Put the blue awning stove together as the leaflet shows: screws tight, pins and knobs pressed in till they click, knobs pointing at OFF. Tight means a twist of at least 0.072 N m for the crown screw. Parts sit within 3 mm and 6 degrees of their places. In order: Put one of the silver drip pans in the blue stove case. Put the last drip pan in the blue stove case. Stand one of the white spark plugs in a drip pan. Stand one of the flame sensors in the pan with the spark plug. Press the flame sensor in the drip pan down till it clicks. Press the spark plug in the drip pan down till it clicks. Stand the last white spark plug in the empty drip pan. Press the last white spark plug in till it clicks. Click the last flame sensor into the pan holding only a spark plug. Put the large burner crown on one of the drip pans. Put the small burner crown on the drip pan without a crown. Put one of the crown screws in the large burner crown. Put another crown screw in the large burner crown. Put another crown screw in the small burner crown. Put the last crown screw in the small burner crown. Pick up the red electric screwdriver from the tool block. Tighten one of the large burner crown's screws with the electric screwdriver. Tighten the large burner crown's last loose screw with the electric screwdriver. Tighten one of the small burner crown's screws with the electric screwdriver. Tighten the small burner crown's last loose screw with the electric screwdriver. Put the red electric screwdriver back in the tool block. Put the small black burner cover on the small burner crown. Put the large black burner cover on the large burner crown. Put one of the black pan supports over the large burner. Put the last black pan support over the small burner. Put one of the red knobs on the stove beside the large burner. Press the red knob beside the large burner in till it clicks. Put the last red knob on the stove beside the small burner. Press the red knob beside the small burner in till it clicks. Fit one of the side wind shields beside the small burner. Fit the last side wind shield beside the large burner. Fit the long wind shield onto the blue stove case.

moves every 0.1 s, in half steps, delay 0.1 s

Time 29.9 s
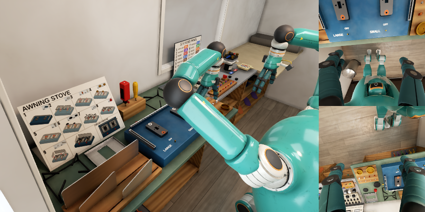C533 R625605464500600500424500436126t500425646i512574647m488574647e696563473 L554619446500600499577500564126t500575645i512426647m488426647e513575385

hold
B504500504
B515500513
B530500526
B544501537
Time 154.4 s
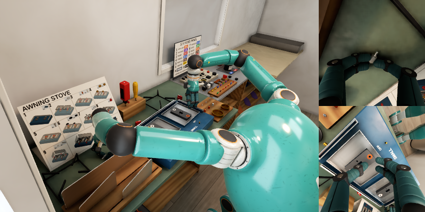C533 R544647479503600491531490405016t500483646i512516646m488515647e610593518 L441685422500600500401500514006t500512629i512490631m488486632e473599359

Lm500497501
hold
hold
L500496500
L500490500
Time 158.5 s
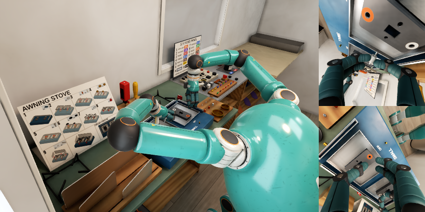C533 R544647479503600491531490405016t500483646i512516646m488515647e610593518 L512657461541575552409531528011t500512629i512490631m488478635e475594358

L500526500
L500524500
L500522498
L496514496
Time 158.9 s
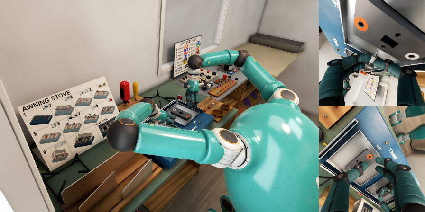C533 R544647479503600491531490405016t500483646i512516646m488515647e610593518 L512662461542574552409531528011t500512629i512490631m488478635e474596359

L494504492
L492496492
L494494492
L492494490
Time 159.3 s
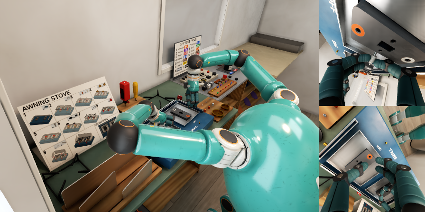C533 R544647479503600491531490405016t500483646i512516646m488515647e610593518 L511663459542574552409531528011t500512629i512490631m488478635e474596358

L492494490
L492496490
L494498492
L496494496
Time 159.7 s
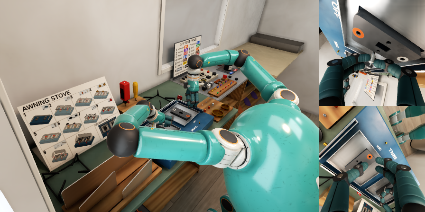C533 R544647479503600491531490405016t500483646i512516646m488515647e610593518 L509662457542574552409531528012t500512629i512489631m488478635e475596355

L500490500
L502486502
L502486502
L502488504
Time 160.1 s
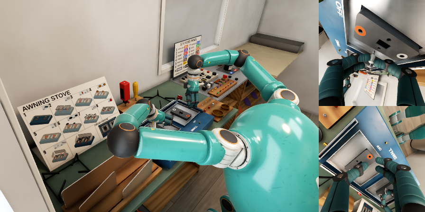C533 R544647479503600491531490405016t500483646i512516646m488515647e610593518 L509659457542574552409531528012t500512629i512489631m488478635e475596354

L502488504
L504488504
L502488502
hold
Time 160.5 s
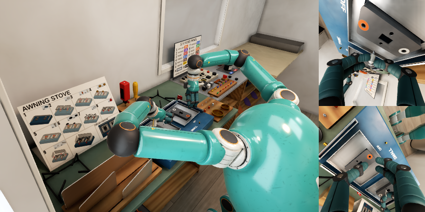C533 R544647479503600491531490405016t500483646i512516646m488515647e610593518 L510657458542574552409531528012t500512629i512489631m488478635e475595355

L500498500
hold
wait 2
R486500518500494500500 L522494516e500486524
R472500536500488500500 L546488532
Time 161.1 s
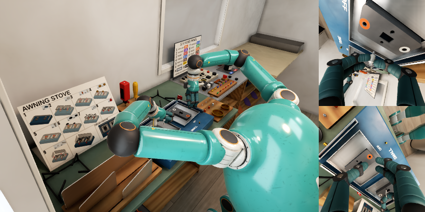C533 R544647480503600491531490405016t500483646i512516646m488516647e610593518 L510656458542574552409531528012t500512629i512489631m488478635e476595355

R458500554500482500500 L566490548
R448500566502478500500 L582498556
R444500570502478500500 L592500558
R448498566502478500500 L594498558e518460602
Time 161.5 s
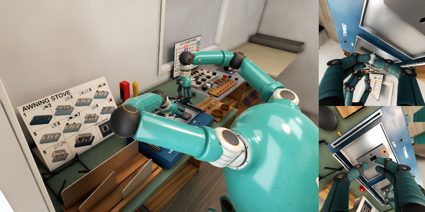C533 R534647492505600491544490411016t500483646i512516646m488516647e605595517 L526655469541575552409531528012t500512629i512489631m488478635e475590368

R460498554500482502500 L592498558e530456606
R470500538502488502500 L590500558e542454606
R484500520502494500500 L592500560500502498500e552458606
L590498560e560464602
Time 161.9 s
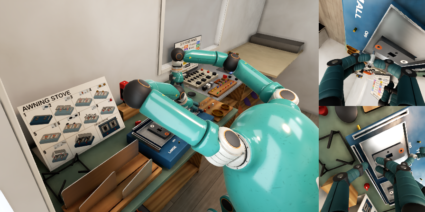C533 R525647502506599492554490417016t500483646i512516646m488516647e597597513 L547655482542575552409531529012t500512629i512489631m488478635e481581392

L584498566
L576498574
L568500584
L560500590502498500500
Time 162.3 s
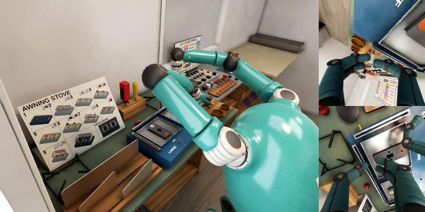C533 R525647502506600492554490417016t500483646i512516646m488516647e597597512 L565655497542575551410531529012t500512629i512489631m488478635e495576414

L554500592
L552500596
L550508594
L552518590
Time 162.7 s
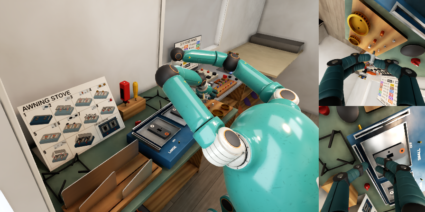C533 R525647502506600492554490417016t500483646i512516646m488516647e597597512 L578655518542575552409531529012t500512629i512489631m488478635e507583431

L558534584
L560546576
L558556570
L556560562
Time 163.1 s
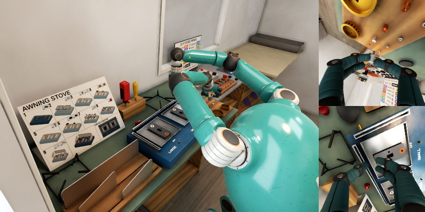C533 R525647502506600492554490417016t500483646i512516646m488516647e597597512 L591663535542574551410532529012t500512629i512489631m488478635e521597445

L546552548
L534538536502500502500
L516520520
hold
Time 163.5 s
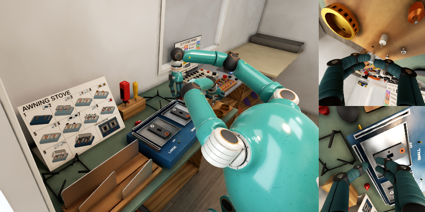C533 R525647502506600492554490417016t500483646i512516646m488516647e597597512 L600673545542575551410531529012t500512629i512489631m488478635e536611452

hold
hold
hold
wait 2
L506504500512500500500
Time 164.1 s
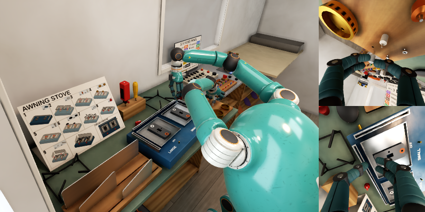C533 R525647502506600492554490417016t500483646i512516646m488516647e597597512 L600673545542574552409531529012t500512629i512489631m488478635e537612452

L510510500522500500500
L512512500524500500500
L512510498522500500500
L508506498
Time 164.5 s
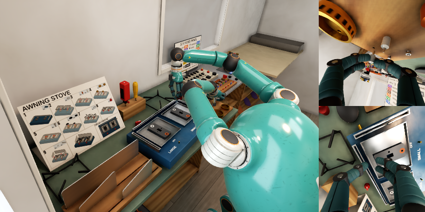C533 R525647502506600492554490417016t500483646i512516646m488516647e597597512 L602675545542566563409526533012t500512629i512489631m488478635e539606452

hold
L498502500500500498500
hold
hold
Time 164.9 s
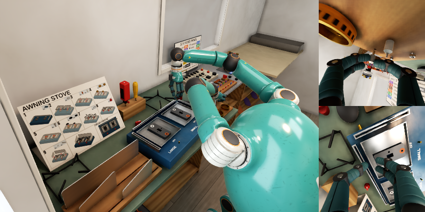C533 R525647502506600492554490417016t500483646i512516646m488516647e597597512 L602676545542563565410525534012t500512629i512489631m488478635e540605452

hold
hold
L500502504
L500506508
L502510506
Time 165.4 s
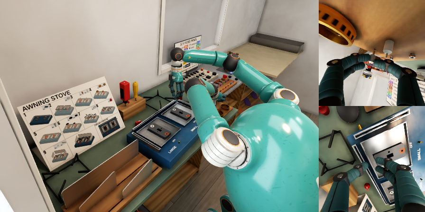C533 R525647502506600492554490417016t500483646i512516646m488516647e597597512 L602676546542563565410526534012t500512629i512489631m488478635e540606452

L502508502
L502508500
L500510500
hold
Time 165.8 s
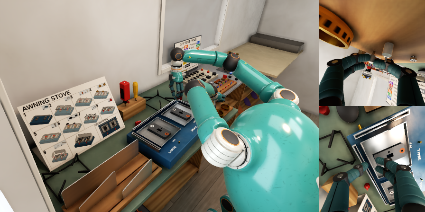C533 R525647502506600492554490417016t500483646i512516646m488516647e597597512 L603677546542563565410526534012t500512629i512489631m488478635e540608452

hold
hold
hold
hold
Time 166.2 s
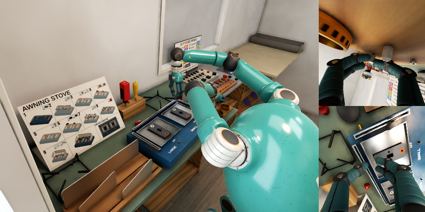C533 R525647502506600492554490417016t500483646i512516646m488516647e597597512 L603678546542563565410526534012t500512629i512489631m488478635e540609452

L500502500
L500504500
hold
L500502500
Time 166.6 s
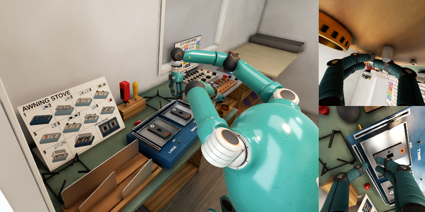C533 R525647502506600492554490417016t500483646i512516646m488516647e597597512 L603679546542563565410526534012t500512629i512489631m488478635e540609452

hold
hold
Li500503499m500498501
Lt500499500i500501500m500499501
Lt500501500i500499500m500499500
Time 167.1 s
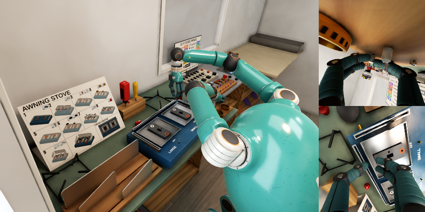C533 R525647502506600492554490417016t500483646i512516646m488516647e597597512 L603679546542563565410526534012t500512629i512489632m488477635e540609452

Lt500503500i500498500m500498499
Lt500504500i500496500m500497499
Lt500505500i500495500m500496499
Lt500504500i500494499m500502498
